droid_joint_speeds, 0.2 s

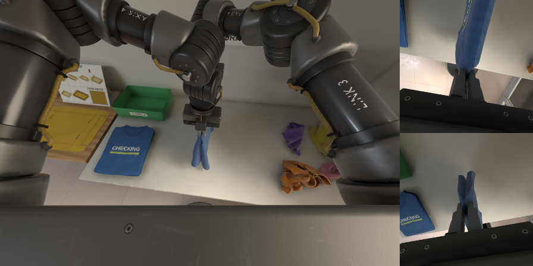R joints 108 -9 -122 49 -74 36 -24, 636 -40 382, 0 0 -100, -13 -99 0, 8. L joints 113 -1 -101 114 -70 17 18, 393 -7 382, 0 0 -100, -13 -99 0, 6. Torso joints 882. Base. Head 0 56. Camera 121 1 786, 56 0 -83, 0 -100 0

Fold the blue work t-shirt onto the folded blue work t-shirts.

[0.01, 0.00, 0.02, 0.02, -0.01, -0.01, 0.02, 0.95, 0.00, 0.01, 0.00, 0.02, 0.00, -0.01, 0.01, 1.00, 0.000, 0.000, 0.000, 0.00, 0.00, 0.00]
